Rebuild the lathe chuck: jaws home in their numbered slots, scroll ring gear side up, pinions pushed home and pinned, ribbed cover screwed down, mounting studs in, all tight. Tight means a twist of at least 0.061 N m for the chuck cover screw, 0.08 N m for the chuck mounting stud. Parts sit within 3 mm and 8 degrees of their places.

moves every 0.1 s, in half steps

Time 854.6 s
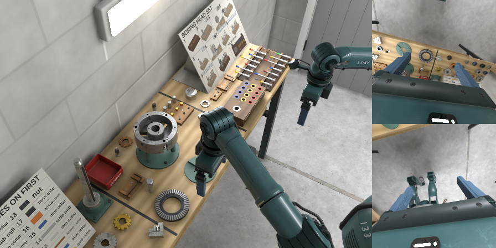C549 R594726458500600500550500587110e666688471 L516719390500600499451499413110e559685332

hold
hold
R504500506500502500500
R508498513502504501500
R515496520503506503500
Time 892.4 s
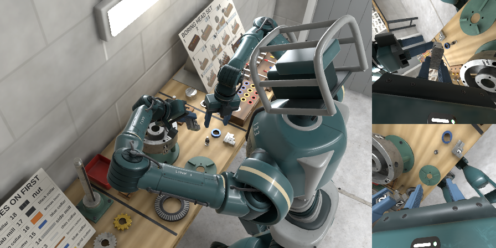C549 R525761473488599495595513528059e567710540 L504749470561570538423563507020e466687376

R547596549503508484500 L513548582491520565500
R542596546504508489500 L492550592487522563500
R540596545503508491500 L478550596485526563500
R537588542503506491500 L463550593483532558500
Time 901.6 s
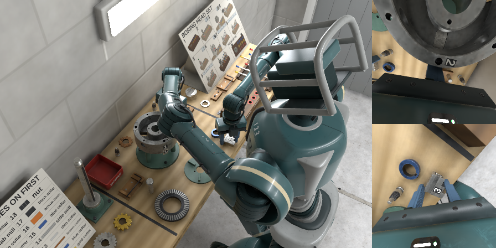C549 R540805489500600500597500523048e588731544 L482786497494599490414500551000e491707432

R500480500e499484504 L501484503
R500462500500502500500 L503464503
R496452499497510501500 L503448503
R494452498494524500500 L505442504500502500540
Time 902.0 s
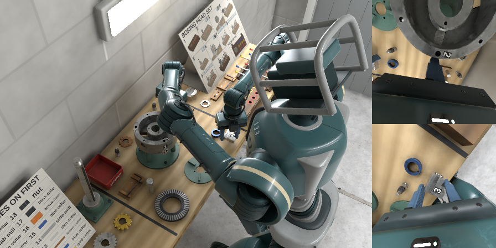C549 R540797489500600498599501517048e588727545 L482777498494599490414500551000e491703431

R489462496486546497500 L509438505501506498540
R485476495480564496500 L515434505501512496540
R481482494475580492500 L530426506504528493534
R481482494473590487500 L549422506508546490500
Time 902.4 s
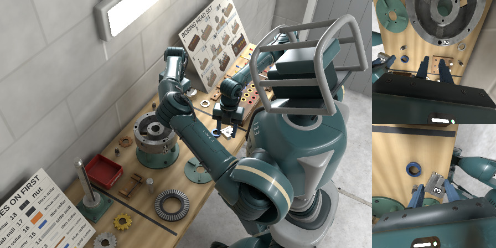C549 R537793488500599485596496474048e592726545 L486764499496600493420501561025e491695429

R480480491470594482500e518496502 L560422503510564489500
R480482491472592478500 L563432502514578490500
R477482492472590472500 L552446501517586493500
R477482492471590467500 L540460499519592500500
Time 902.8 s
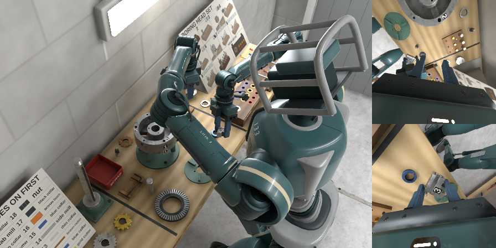C549 R532788486498592462546467418048e596726546 L500748500502600505474496596041e488687424

R477480492471588461500 L528474497521594507500
R477480492470586456500 L523484495521596513500
R480482491470582452500 L516490495522594518500
R479482493468578449500e498500499 L514494496520592522500
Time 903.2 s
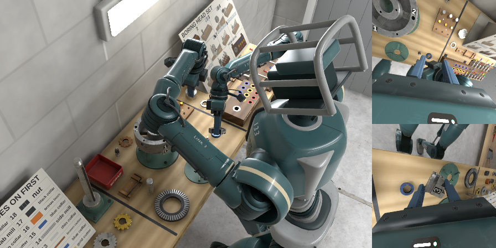C549 R527785484497584445484446418048e596727545 L504744499501598518537483591041e483685417

R477482492468576443500e494498500 L513498494518592527500
R477482492470574439500 L511498493517590531500
R480482491471570435500 L508500494516590533500
R480480491470566433500 L508500494515588537500
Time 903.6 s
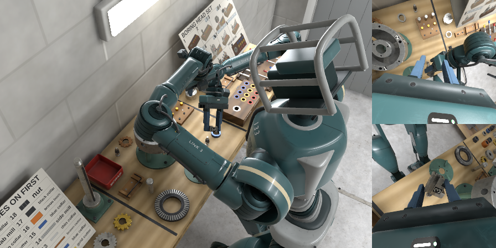C549 R522781482496568427417457465048e595728545 L507744497496594534593491535041e478685411

R480480491469562429500 L509500492514588540500
R479482493468558426500 L509502492513586544500e491490476
R479482493468554424500 L506508487509586547500
R480482491467548422500 L506514481504586550500
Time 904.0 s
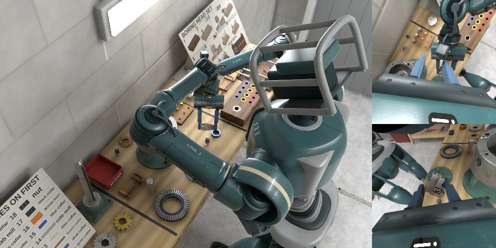C549 R517777480495550414401509511048e591730545 L509745495492588546592524471041e476684406

R482484492471540429500 L506522475497584552500
R485488495477532437500 L504530468492582554500
R489490496484520454500e485496499 L503542459484580554500e503484492
R492492497489512471500 L501550454478578552500e505484497
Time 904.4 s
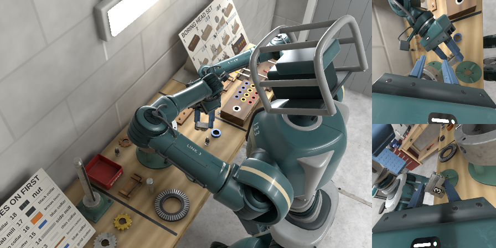C549 R514774479495539408416548525048e588730544 L509751488486587547550547428041e475682404

R496496499494506485500 L499552451475568544500e507488504
R500498500497502495500 L498548455473554535500
L497540463478540527500
L498528474484526516500
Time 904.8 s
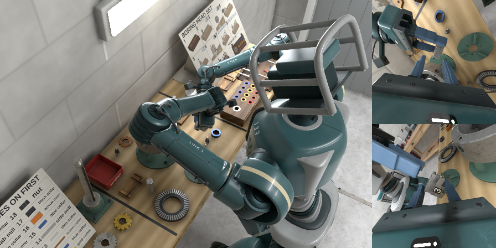C549 R514774479495536407421555526048e587730544 L509762478480590538498539408041e477680405

L498514487492512506500
hold
hold
hold
L497514508499500502500
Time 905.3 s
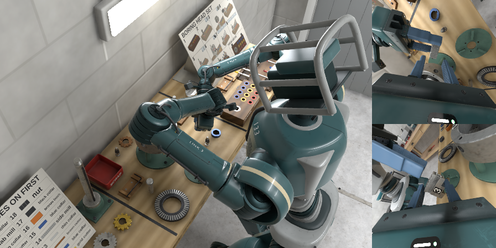C549 R514774479495536407420555526048e587730544 L509763477480591537494537407041e477680405

L493528515499500504500
L492534518499500504500
L491536516
L492532512
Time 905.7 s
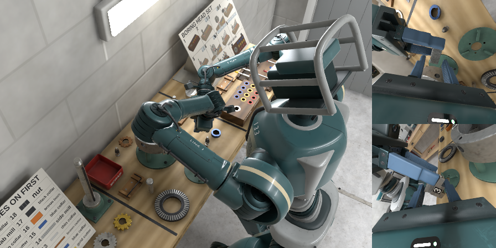C549 R514774479495536407420555526048e587730544 L507769480478591536493536407041e477685410

L492526510
L496514505
L499504502
hold
L500500500500500500460
